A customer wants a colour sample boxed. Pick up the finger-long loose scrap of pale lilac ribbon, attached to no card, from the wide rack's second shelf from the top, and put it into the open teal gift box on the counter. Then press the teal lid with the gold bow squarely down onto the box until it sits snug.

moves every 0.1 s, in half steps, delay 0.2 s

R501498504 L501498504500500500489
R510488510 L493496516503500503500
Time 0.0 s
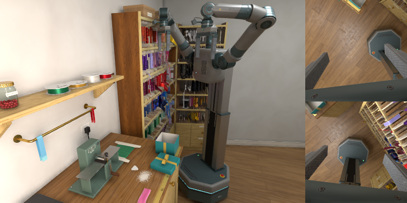C518 R523518621500600500459500591128e538456706 L581527536500600500459500591128e666471539

R526472517e494502509 L479492533510498507489
R544448530e503494520 L461486557520496514500
R560428539 L442480581527492521488
R569414546 L430478596533490524500
R577406548e523478528 L423474606537490528489
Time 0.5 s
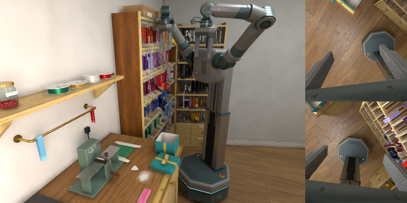C518 R527514624500600500459500591128e538455708 L577526541496600507458492590094e665471539

R581406549e526478525 L420472609538490530500
R579406548 L418472611540490531489
R578406546 L417472609540490531500e476528473
R578406546e535478515 L417470609541492530488e473536468
R579406548e530482513 L417470609541492530500e470540465
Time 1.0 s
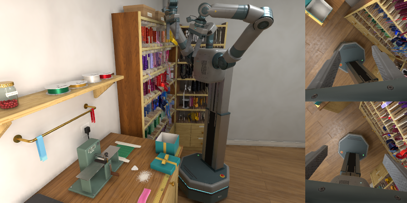C518 R543493633500600500459500591128e546449716 L560520563474591532456460580072e661472537

R577408548 L417468609541490530500e466544463
R567418544 L417468609540490531500e462552459
R555434538 L418466611540490531500e459554459
R540456525 L418466608540490531500e452556461
R521476515 L420464606541490530500e446554463
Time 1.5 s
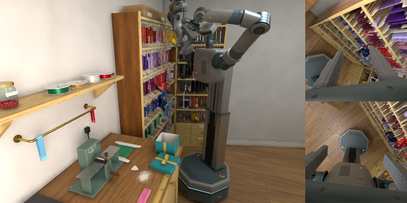C518 R556477641500600500459500591128e552445718 L545515582457575550461435565060e656478532

L418464605541490530500e442552468
R503496506 L418464605541490530500e435550472
L418464605540490531500
L421462605541490532500
L424462605541490532500e422518499
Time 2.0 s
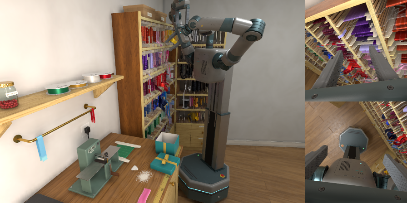C518 R560473642500600500459500591128e555444719 L526508605440547564473412540060e643489525

L425462603540492531500
L428464601538492530500
L428464595538492530500
L438470582534492525500
L451476567527494521500e428476536
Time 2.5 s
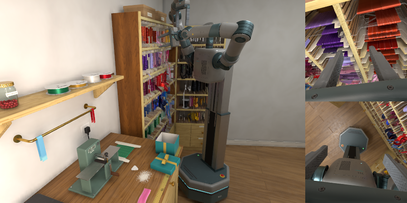C518 R560473643500600500459500591128e555443719 L511501624429516569491401513060e627488528

L469482545517496514500e449480528
L487488527e470488518
Le484498507
hold
L503498503
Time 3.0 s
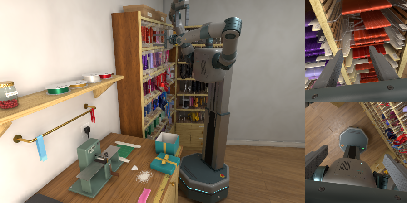C518 R560473643500600500459500591128e555443719 L504498633426500568500400501060e618484533

hold
hold
hold
R501498507 L503498508
R503498508 L503496511
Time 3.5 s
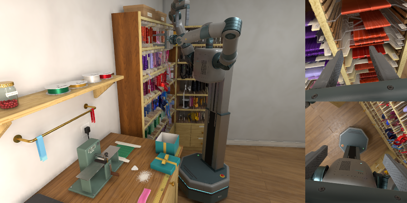C518 R560473643500600500459500591128e555443719 L504498633426500568500400500060e617484533

R503498508
hold
hold
hold
hold
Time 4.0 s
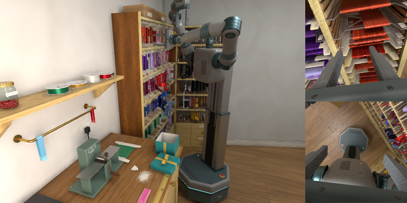C518 R560473643500600500459500591128e555443719 L504498634426500567500400501060e617483534

R501502504 L501502504
R501508504e496512496 L501508504e496516499
R503518506e496524496 L503518506e496526499
R501530504e497536494 L503530506e496540499
R501540504e499546496 L503540503e497548497
R503550503e497552497 L503550503e496556499
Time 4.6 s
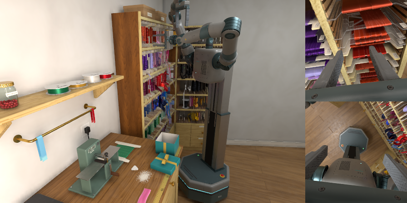C518 R560474643500600500459500591128e555445719 L504499634426500567500400501060e617484534

R503560503e494558500 L503560503e494562497
R503566503e490560501 L501566504e492566497
R501564504e492560500 L501564504e492564497
R501558504e494558500 L501560504e494562497
R501554504e496556499 L501556504e496560499
